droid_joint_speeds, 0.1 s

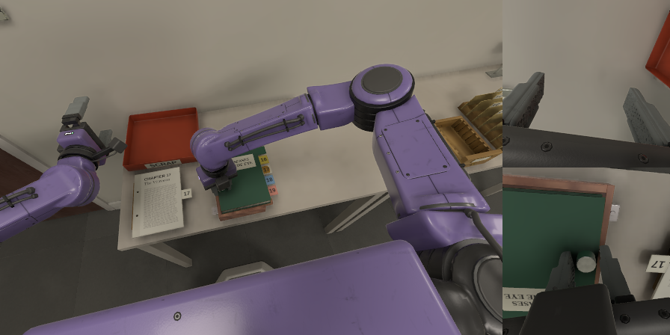R joints 94 15 68 102 -68 -81 -86, 406 16 77, 0 0 -100, -27 96 0, 32. L joints 94 80 65 130 -32 60 -2, 573 293 262, 99 0 -15, -15 0 -99, 94. Torso joints 738. Base. Head -12 60. Camera 115 -13 686, 48 -11 -87, -21 -98 0

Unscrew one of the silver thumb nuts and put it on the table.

[0.32, -0.11, -0.31, 0.03, 0.15, 0.43, 2.03, 0.66, -0.01, 0.02, 0.01, 0.01, 0.00, -0.01, 0.01, 0.00, 0.000, 0.000, 0.000, 0.00, 0.00, 0.00]
